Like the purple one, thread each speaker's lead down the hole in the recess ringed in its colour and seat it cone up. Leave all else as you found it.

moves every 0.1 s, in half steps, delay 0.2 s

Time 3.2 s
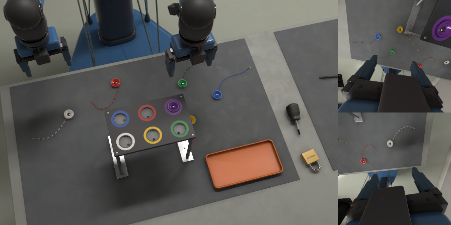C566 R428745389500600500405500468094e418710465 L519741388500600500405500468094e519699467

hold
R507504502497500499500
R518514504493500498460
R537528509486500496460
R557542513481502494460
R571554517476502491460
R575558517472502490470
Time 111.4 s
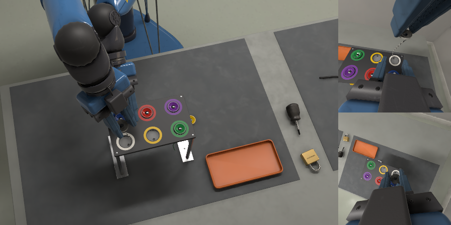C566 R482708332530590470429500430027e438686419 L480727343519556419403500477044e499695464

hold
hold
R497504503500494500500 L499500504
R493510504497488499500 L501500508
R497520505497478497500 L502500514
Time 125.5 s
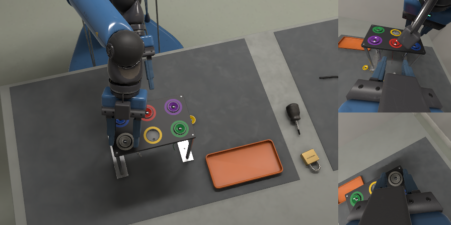C566 R480735333494580440401500511046e441697437 L489741371516546413402500482044e511709495

R496500501502536499500
R496500501503534501500
R496498501500534500492
R499500503500536500500
R499500503502536499500
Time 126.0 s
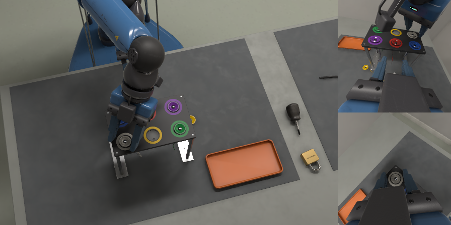C566 R479735333473580447411500546046e449690430 L489741371516547413402500482044e511709495

R497500503502534499500
R497500503502534499500
R499500503501536497500
R499500503501534497500
R499500503502528499500
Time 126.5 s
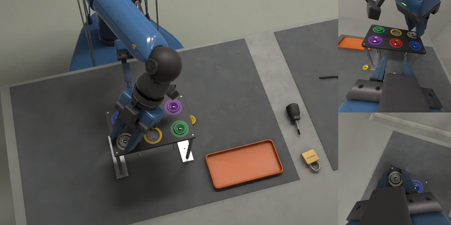C566 R478735334459581459430500571038e455682424 L489741371516547413402500482044e511709495

R499498503502522499500
R499498503500512500500
R498500501500506500500
hold
R500498500
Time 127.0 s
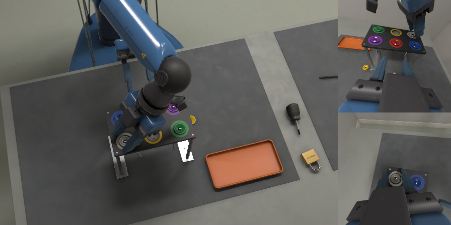C566 R478735334451582469446500584038e461671416 L489741371516547413402500482044e511709495

hold
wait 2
L501498502
L499498504
L497498505
hold
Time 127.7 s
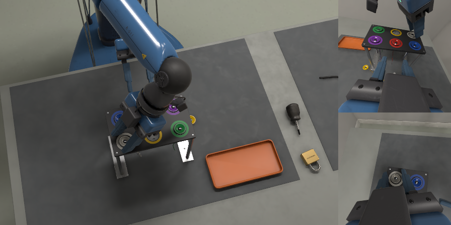C566 R478735334451582469446500584038e461670416 L489741371516547413402500482044e511709495

hold
hold
R500502500
R500504500
R500504500
R500504500
